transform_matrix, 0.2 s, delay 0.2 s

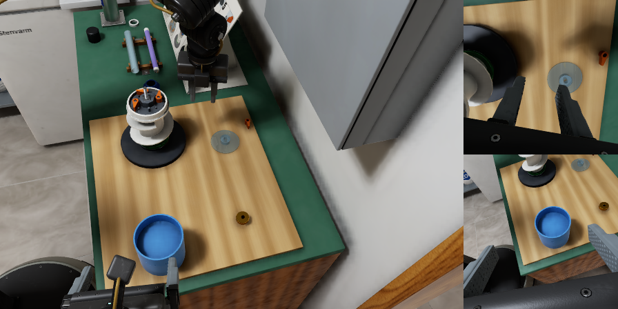R 453 -133 281, 2 76 -65, 100 0 3, 110. L 596 330 153, 0 3 -100, 99 -16 0, 38. Camera 541 -329 837, 12 57 -81, 99 -12 6
right matrix: -0.018 1.000 0.021 0.453 0.646 -0.005 0.763 -0.133 0.763 0.027 -0.646 0.281; gripper: 0.110
left matrix: 0.158 0.987 0.001 0.596 0.987 -0.158 0.034 0.330 0.034 -0.004 -0.999 0.153; gripper: 0.038

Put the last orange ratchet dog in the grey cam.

right matrix: -0.017 1.000 0.021 0.453 0.646 -0.005 0.763 -0.133 0.763 0.026 -0.646 0.280
left matrix: -0.378 0.926 0.016 0.634 0.925 0.378 -0.028 0.335 -0.032 0.004 -0.999 0.127; gripper: 0.041
